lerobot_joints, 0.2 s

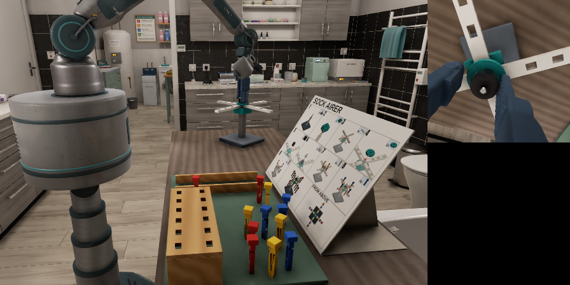R joints 0 50 83 0 47 -163, 673 4 197, 0 0 -100, -29 -96 0, 46. Torso joints 337. Base. Camera -20 -1060 413, 43 85 -31, 89 -46 -1
{"j1.pos": -0.3, "j2.pos": 50.2, "j3.pos": 82.6, "j4.pos": 0.2, "j5.pos": 47.1, "j6.pos": -162.6, "grip.pos": 51, "t1.pos": 337.5, "forward.pos": 0.0, "left.pos": 0.0, "turn_left.pos": 0.0}

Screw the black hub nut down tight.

{"j1.pos": -0.4, "j2.pos": 50.1, "j3.pos": 82.7, "j4.pos": 0.0, "j5.pos": 46.9, "j6.pos": -162.5, "grip.pos": 7, "t1.pos": 337.5, "forward.pos": 0.0, "left.pos": 0.0, "turn_left.pos": 0.0}
